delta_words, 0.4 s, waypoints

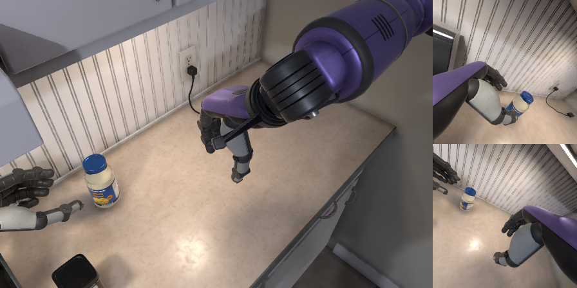R 26 615 547, 0 100 0, -48 0 88, 81, tips 26 29 217, 37 135 220, 7 135 219, -22 136 213, -48 140 192. L -386 707 515, 60 44 67, 75 0 -67, 103, tips 26 -17 218, 37 -147 219, 7 -147 219, -22 -148 213, -48 -152 191. Camera 851, 1 72 69, 100 -1 0

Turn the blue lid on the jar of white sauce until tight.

R right 0 tipaway 0 open 1t500500500i500500500m500500500r500500500l500500500 L left 11 up 15 near 16 cw 1t500500500i500500500m500500500r500500500l500501500
